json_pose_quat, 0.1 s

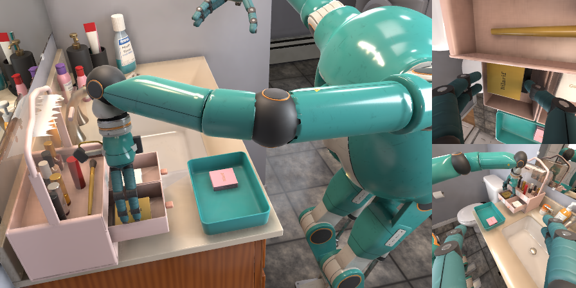R 371 -160 313, 49 73 -49, 85 -51 9, 126, tips 0 -75 146, 12 74 147, -12 74 147. L 651 203 104, 0 31 -95, 1 -95 -31, 73, tips 0 44 145, 12 -46 147, -12 -46 147. Camera 573 783 642, -14 -80 -59, -98 20 -5
{"right": {"position": [0.371, -0.160, 0.313], "rotation": [0.215, -0.739, -0.444, -0.459], "gripper": 0.126, "thumb": [0.000, -0.075, 0.146], "index": [0.012, 0.074, 0.147], "middle": [-0.012, 0.074, 0.147]}, "left": {"position": [0.651, 0.203, 0.104], "rotation": [0.157, -0.988, -0.003, 0.002], "gripper": 0.073, "thumb": [0.000, 0.044, 0.145], "index": [0.012, -0.046, 0.147], "middle": [-0.012, -0.046, 0.147]}}

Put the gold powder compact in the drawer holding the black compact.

{"left": {"position": [0.644, 0.201, 0.115], "rotation": [0.162, -0.987, -0.005, -0.022], "gripper": 0.075, "thumb": [0.000, 0.048, 0.145], "index": [0.012, -0.044, 0.147], "middle": [-0.012, -0.044, 0.147]}}
